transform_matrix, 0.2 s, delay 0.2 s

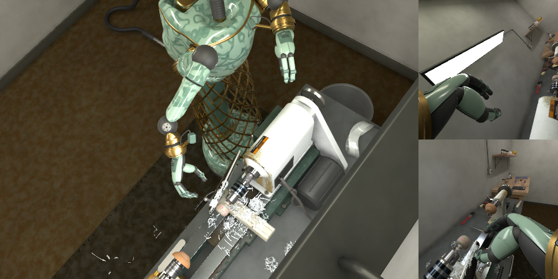R 385 -449 1193, 69 22 -68, 19 -97 -12, 38, tips 12 14 104, 18 65 106, 3 65 105. L 402 -91 1367, 42 -38 -83, -69 46 -56, 30, tips 12 -18 104, 17 -61 105, 4 -61 105. Camera 756 -564 2282, -38 20 -90, 71 69 -14
right matrix: 0.693 0.192 0.694 0.385 0.046 -0.974 0.224 -0.449 0.719 -0.124 -0.684 1.193; gripper: 0.038; thumb: 0.012 0.014 0.104; index: 0.018 0.065 0.106; middle: 0.003 0.065 0.105
left matrix: -0.590 -0.692 0.416 0.402 -0.804 0.457 -0.380 -0.091 0.073 -0.559 -0.826 1.367; gripper: 0.030; thumb: 0.012 -0.018 0.104; index: 0.017 -0.061 0.105; middle: 0.004 -0.061 0.105

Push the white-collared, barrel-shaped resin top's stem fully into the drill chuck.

right matrix: 0.696 0.193 0.692 0.379 0.046 -0.973 0.225 -0.450 0.717 -0.125 -0.686 1.198; thumb: 0.013 0.014 0.105; middle: 0.003 0.065 0.106
left matrix: -0.589 -0.693 0.415 0.404 -0.804 0.455 -0.381 -0.091 0.075 -0.559 -0.826 1.366
